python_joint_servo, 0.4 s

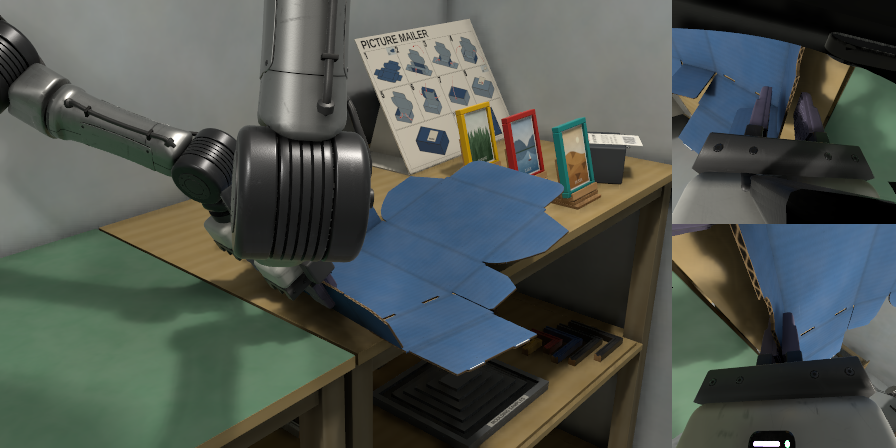R joints -27 5 -25 102 -38 -64 -16, 238 -163 35, 41 -30 -86, 69 -51 51, 3. L joints 30 13 -100 90 0 -60 -22, 294 -69 54, 40 -30 -87, -70 51 -50, 30. Torso joints 636. Base. Camera -616 -434 488, 89 26 -37, 28 -96 -2
right.servo_j([-0.470, 0.084, -0.443, 1.772, -0.661, -1.118, -0.280])
right.gripper.move(0.003)
left.servo_j([0.529, 0.224, -1.748, 1.574, 0.002, -1.041, -0.383])
left.gripper.move(0.030)
torso.move(0.636)
base.move(0.000, 0.000, 0.000)

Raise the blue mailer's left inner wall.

right.servo_j([-0.470, 0.088, -0.441, 1.770, -0.648, -1.112, -0.282])
right.gripper.move(0.000)
left.servo_j([0.520, 0.188, -1.744, 1.473, 0.000, -0.978, -0.385])
left.gripper.move(0.000)
